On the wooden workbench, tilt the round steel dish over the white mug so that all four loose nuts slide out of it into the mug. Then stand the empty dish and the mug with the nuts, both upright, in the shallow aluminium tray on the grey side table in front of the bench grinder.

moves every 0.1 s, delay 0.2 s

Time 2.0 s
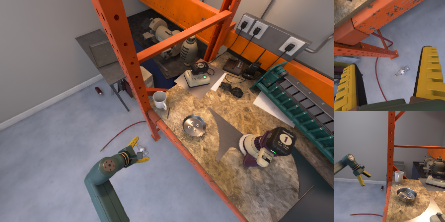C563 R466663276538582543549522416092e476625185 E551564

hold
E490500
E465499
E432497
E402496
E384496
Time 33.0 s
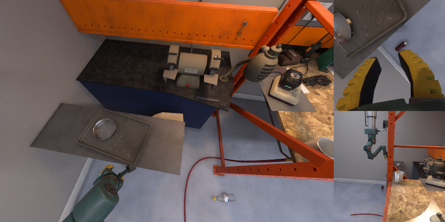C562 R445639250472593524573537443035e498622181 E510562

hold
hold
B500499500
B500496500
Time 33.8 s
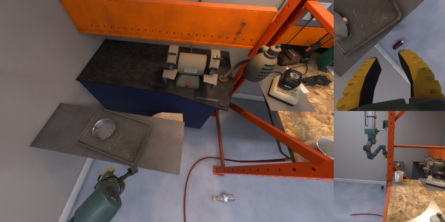C562 R446638248472593522573536442035e498621181 E510562

B500473500
B500469500
B500464501
B501460501
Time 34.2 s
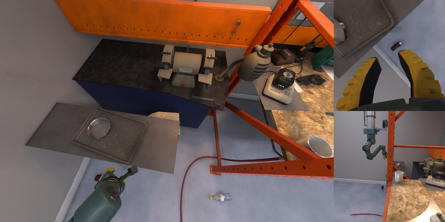C562 R446638248472593522573536442035e500621180 E510562

B501456500
B500453500
B500449500
B500446500
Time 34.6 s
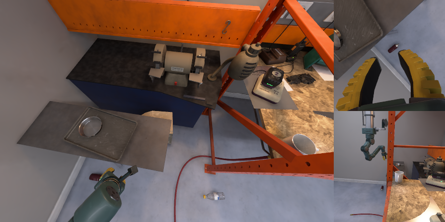C562 R446638248472593522573536442035e501621180 E510562

R501500500 B500443501
B501440501
B501437500
B500434500
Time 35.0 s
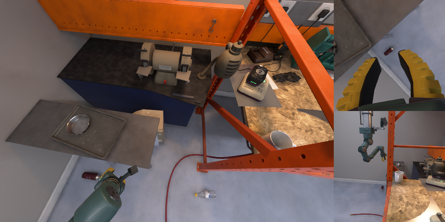C562 R446638248472593522573536442035e498621181 E510562

B500432501
B500430501
B500429500
B501427500
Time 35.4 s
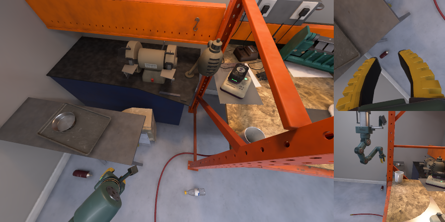C562 R446638248472593522573536442035e498621181 E510562

B501426501
B500426501
B500425500
B500425500
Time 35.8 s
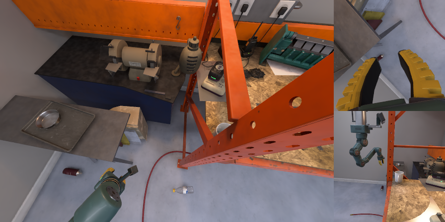C562 R446638248472593522573536442035e498621181 E510562

B500425501
B500425501
B500425500
B500426500
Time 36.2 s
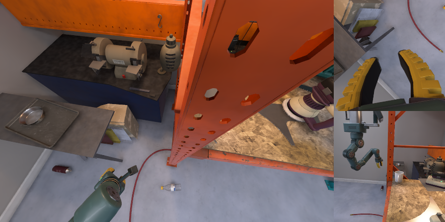C562 R446638248472593522573536442035e498621181 E510562

B500428501
B500430501
B500431500
B500433500
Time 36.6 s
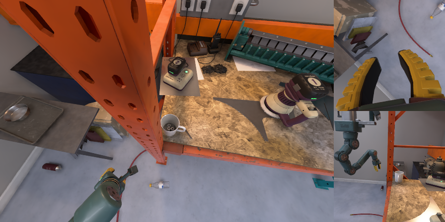C562 R446638248472593522573536442035e498621181 E510562

B500436501
B500438501
B500441500
B500444500
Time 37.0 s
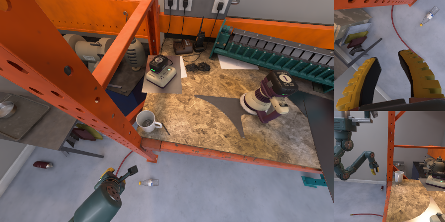C562 R446638248472593522573536442035e502621180 E510562

B500447500
B500450501
B500454501
B500458500
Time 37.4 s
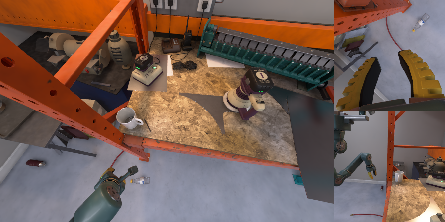C562 R446638248472593522573536442035e501621180 E510562

B500462500
B500466500
B500471500
B500475500
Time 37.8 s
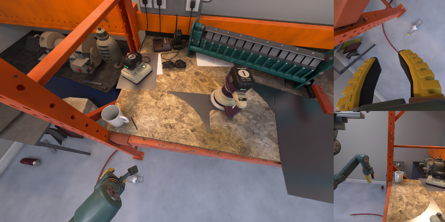C562 R446638248472593522573536442035e500621180 E510562

B500479500
B500484500
B500488500
B500493500
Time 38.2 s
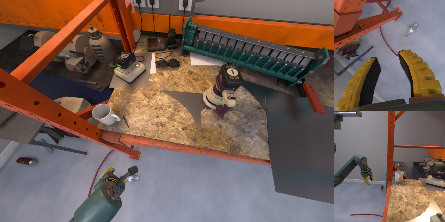C562 R446638248472593522573536442035e498621181 E510562

hold
hold
hold
hold
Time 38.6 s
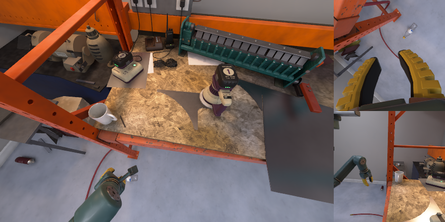C562 R446638248472593522573536442035e498621181 E510562

hold
hold
R499497504500501500500
R497492509499502501500
R493484516498503502500
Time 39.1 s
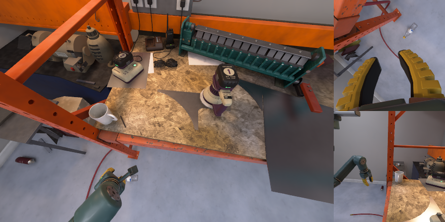C562 R446638248472593522573536442035e498621181 E510562

R490478523497505503500
R487471532497507504500
R485466538496508504500
R484467542496509505500
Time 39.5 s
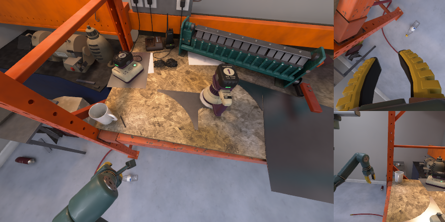C562 R443631256470593521568537437035e487620192 E510562

R483471545496508505500
R483479548497507504500
R482487552497507504500
R482498553498507504500
